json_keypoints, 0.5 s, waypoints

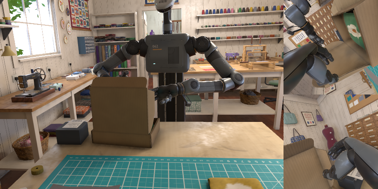R 567 -259 222, 90 23 -37, 38 -85 38, 45, tips 17 16 123, 26 78 124, 6 77 124, -15 78 121. L 558 19 187, 96 -25 -14, 26 97 0, 40, tips 17 -19 124, 26 -75 125, 6 -75 124, -15 -76 121. Base. Camera 1529 218 470, -93 -26 -24, -26 97 -4
{"right": {"points": [459.0, -287.4, 265.9, 554.8, -231.9, 209.3, 579.2, -286.9, 234.1], "thumb": [16.8, 16.0, 123.3], "index": [26.4, 77.8, 124.4], "middle": [5.6, 77.5, 124.1], "ring": [-15.3, 77.7, 121.0]}, "left": {"points": [443.3, 49.1, 202.8, 565.9, 47.5, 186.4, 550.6, -10.2, 186.7], "thumb": [16.8, -18.9, 123.6], "index": [26.1, -75.1, 124.8], "middle": [5.6, -75.2, 124.4], "ring": [-15.1, -75.7, 121.2]}, "base": [0.0, 0.0, 0.000]}

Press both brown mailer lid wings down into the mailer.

{"right": {"points": [481.4, -329.7, 230.5, 574.6, -259.9, 186.6, 597.7, -321.4, 187.3], "thumb": [17.0, 15.9, 123.5], "index": [26.6, 78.1, 124.2], "middle": [5.6, 78.1, 123.9], "ring": [-15.4, 77.6, 121.0]}, "left": {"points": [443.4, 49.3, 202.8, 566.0, 47.7, 186.5, 550.7, -10.1, 186.7], "thumb": [16.7, -18.8, 123.6], "index": [26.0, -75.5, 124.7], "middle": [5.6, -75.0, 124.3], "ring": [-15.6, -76.3, 121.2]}}
